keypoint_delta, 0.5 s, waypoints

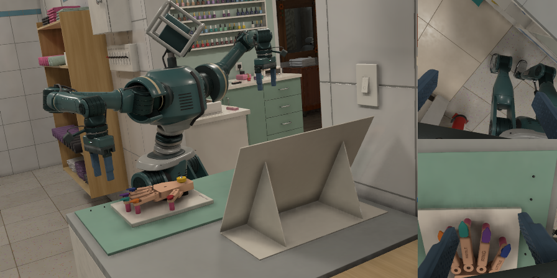R -363 385 1346, 0 100 0, -65 0 76, 70. L 226 250 1997, 0 100 0, -58 0 -81, 110. Base. Camera 529, -2 22 97, 99 11 0

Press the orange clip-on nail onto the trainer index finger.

R490499504506500494493500509 L500500500 B500500500
